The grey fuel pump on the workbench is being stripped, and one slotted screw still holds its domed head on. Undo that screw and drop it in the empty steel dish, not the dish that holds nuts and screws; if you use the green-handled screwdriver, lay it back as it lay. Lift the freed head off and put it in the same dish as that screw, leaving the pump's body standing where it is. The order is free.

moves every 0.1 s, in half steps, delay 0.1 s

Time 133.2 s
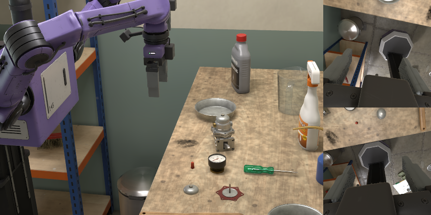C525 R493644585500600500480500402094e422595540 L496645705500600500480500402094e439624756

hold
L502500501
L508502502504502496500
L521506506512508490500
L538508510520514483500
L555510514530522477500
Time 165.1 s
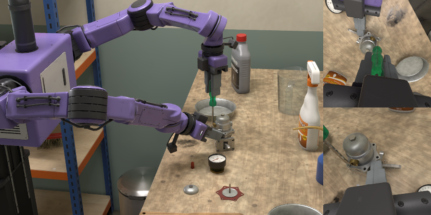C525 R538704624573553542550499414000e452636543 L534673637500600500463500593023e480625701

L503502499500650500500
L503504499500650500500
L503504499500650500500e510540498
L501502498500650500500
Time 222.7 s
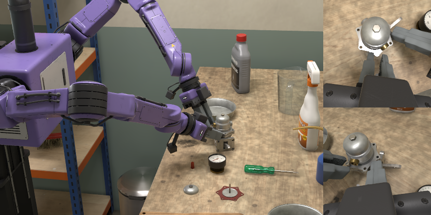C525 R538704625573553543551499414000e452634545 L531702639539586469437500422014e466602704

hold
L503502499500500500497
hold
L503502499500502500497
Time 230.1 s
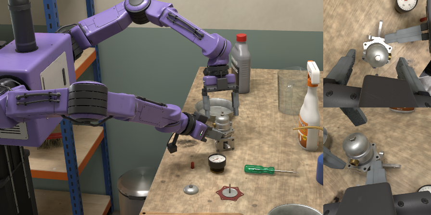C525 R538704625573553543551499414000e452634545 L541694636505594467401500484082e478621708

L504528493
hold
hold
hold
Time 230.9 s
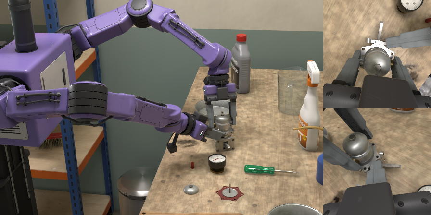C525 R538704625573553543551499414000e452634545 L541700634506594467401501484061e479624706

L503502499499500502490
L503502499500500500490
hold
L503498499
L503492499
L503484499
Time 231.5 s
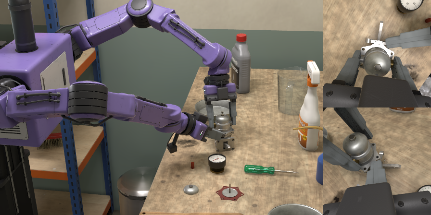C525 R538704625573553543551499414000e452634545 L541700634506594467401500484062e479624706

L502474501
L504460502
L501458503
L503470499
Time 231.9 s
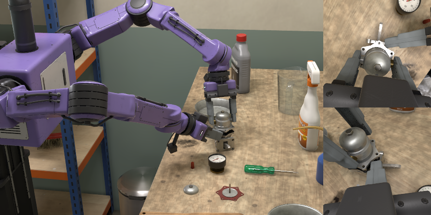C525 R538704625573553543551499414000e452634545 L541696634506594467401501484062e478622706

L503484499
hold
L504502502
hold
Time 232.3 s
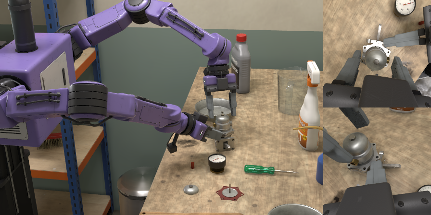C525 R538704625573553543551499414000e452634545 L541692634506594467401501484062e477620706

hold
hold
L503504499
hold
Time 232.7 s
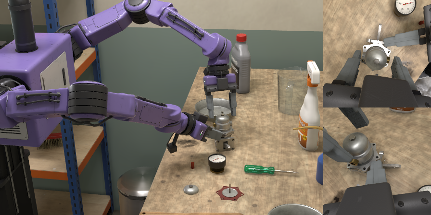C525 R538704625573553543551499414000e452634545 L541692634506594467401501484061e477620706

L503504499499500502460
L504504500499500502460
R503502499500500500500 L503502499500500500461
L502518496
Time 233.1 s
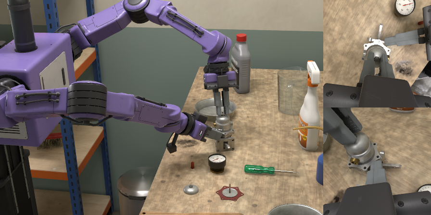C525 R538704625573553543551499414000e452634545 L541690635506594466401501484009e477620706

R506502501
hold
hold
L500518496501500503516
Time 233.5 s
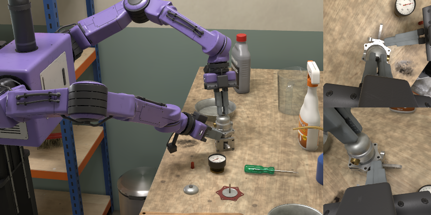C525 R538704625573553543551499414000e452634545 L542690635507594466401501484008e477619707

R505506498501500503500 L500514496
R505510498 L503506495500500500540
R503514499500500504500 L502504496500500500540
R501518498 L503502499500500500527
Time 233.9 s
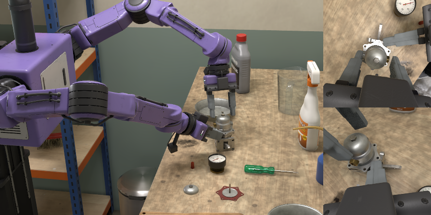C525 R539704625573553543551500414000e452633545 L542692634506594467401501484064e477620706

L499518502
R500518500498500504500 L499538502499500502500
L502550501
R503518499 L504548497501502503500
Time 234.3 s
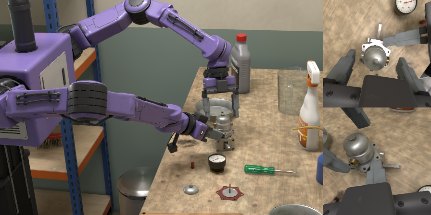C525 R538704625573553543551500414000e452633545 L541695634505594467401500484082e478621706

L504540496
L504534493
hold
L504512497
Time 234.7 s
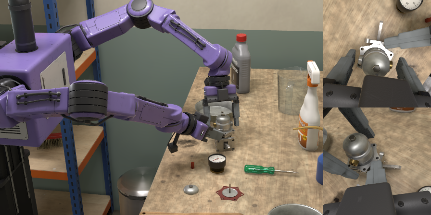C525 R539704625573553543551500414000e452633545 L541702633504594467401499485082e479624705

L503504499
hold
R500518500 L503502499500498500460
L503502499500498500460
L503502499500500500460
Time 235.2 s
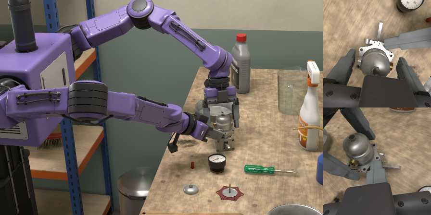C525 R539704625573553543551500414000e452633545 L541702633505594467401500485080e479624704

L503502499500500500490
L503502499500500500490
L503502499500500500490
L503500499
L503496499
L503490499
L503480499
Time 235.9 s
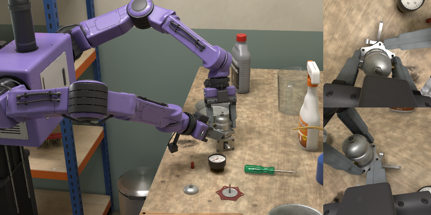C525 R539704625573553543551500414000e452633545 L541702633505594467401500485062e479624704

L504470502
L503460499
L503462499
hold
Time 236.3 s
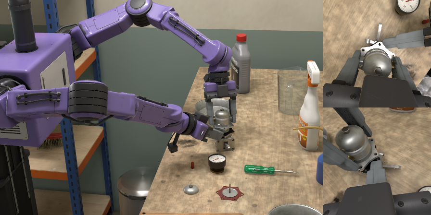C525 R539704625573553543551500414000e452633545 L541696633505594467401500485062e478622704

L504490502499500502500
L504498500
hold
hold
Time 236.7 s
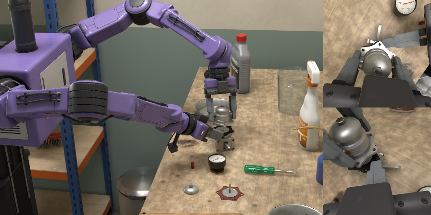C525 R539704625573553543551500414000e452633545 L541694633504594467401499485062e478621705

L501500538500490500500
L497500577500482500500e479486563
L496500610500474500500e468482587
R499516502 L495502616499472502500e464486585
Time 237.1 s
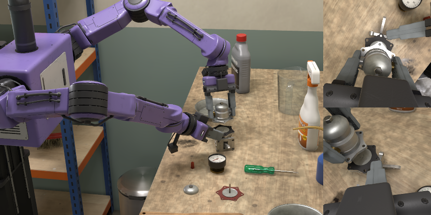C525 R539704624573553543551500414000e452633545 L541694641507594467402500478062e476619709

R500508500 L495502616499472502500e460488579
R496498498 L496502614502472501500e458490575
R492486494 L494500614502472501500
R485474490 L493500615502472501500
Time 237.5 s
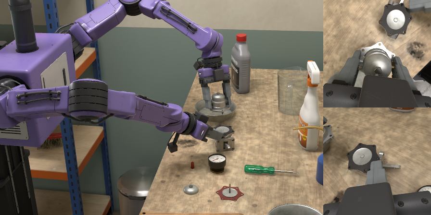C525 R538704624572554543551500414000e452632545 L540694661513594468407500462062e470617724

R471462483 L491498616500472500500
R458460477500500500540 L492500614500472500500
R451458469500500500540 L492506606502474501500
R447454467500500500540 L494516593501476503500
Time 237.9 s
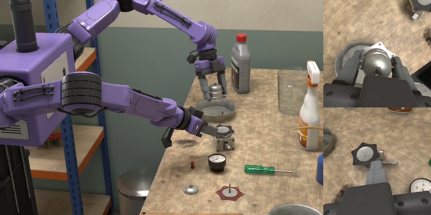C525 R533698622572555543551500414013e449627542 L540694681518594470415499447062e462617736

R446446464500500500532 L496532574502482501500e478520536
R444436465 L497550555500486500500
R440426463e434436462 L495568531
R442426464e431436468 L497578514
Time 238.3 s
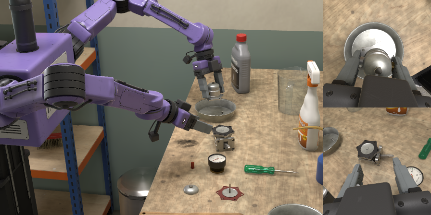C525 R524688616572554543551500414060e441618535 L539701693520594473421499438062e457620742

R459446475e448454478 L498572504
Re474476494 L500560500
L500542500
R500500500 L502530501
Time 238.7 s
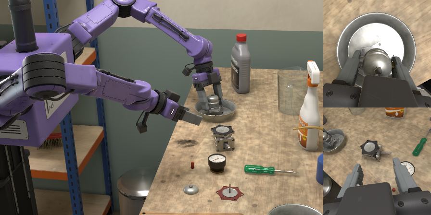C525 R517680612572554543551500414060e431610531 L539713694520594473422499438062e460624742

hold
hold
hold
L498500499
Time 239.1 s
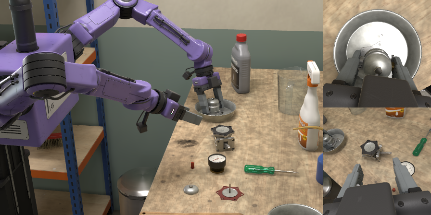C525 R517680612572555543551500414060e431609531 L539715694521594473422499438062e461625742

hold
hold
L500502500500500500516
hold
hold
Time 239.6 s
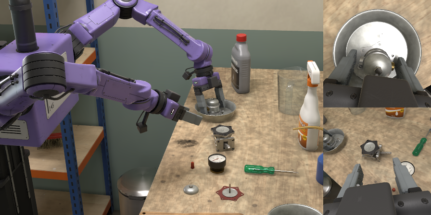C525 R517680612572555543551500414060e431609531 L539716694521594473422499438078e461625742

hold
L496484503
L492458507
L489432512
L486418515
